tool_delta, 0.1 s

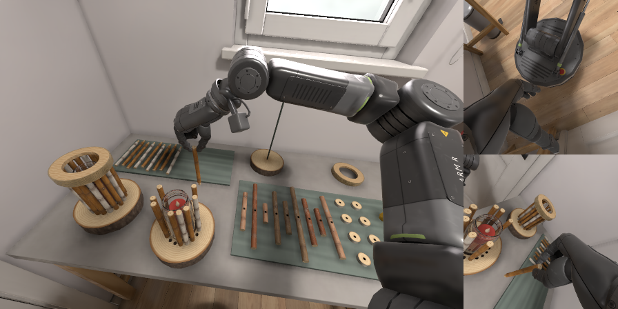R -78 268 331, -5 98 21, -100 -4 -6, 0, tips 15 36 124, 16 57 126, 6 45 63, -10 43 56, -22 42 51. L -298 630 -65, -48 88 -4, -88 -48 2, 96, tips 15 12 123, 21 -106 124, 4 -106 125, -13 -107 122, -28 -104 102. Base. Head -24 32. Camera 1269, 5 65 76, 100 -7 0

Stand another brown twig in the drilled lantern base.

R539485492500505501499t501513496i502488496m500500500r500500500l500500500 L500500500 B500500500
